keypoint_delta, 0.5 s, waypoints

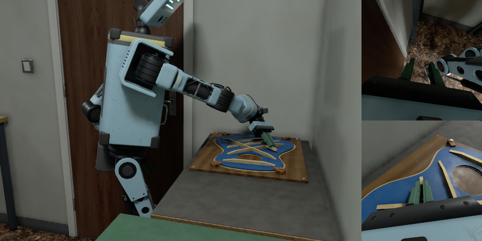R 412 462 1423, 34 58 -74, -84 -17 -51, 8. L -177 732 1749, 62 76 -18, -28 1 -96, 36. Base. Camera 1360, 0 24 97, 100 0 0

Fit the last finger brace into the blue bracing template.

R504507501495499498508502506 L500500500 B500500500
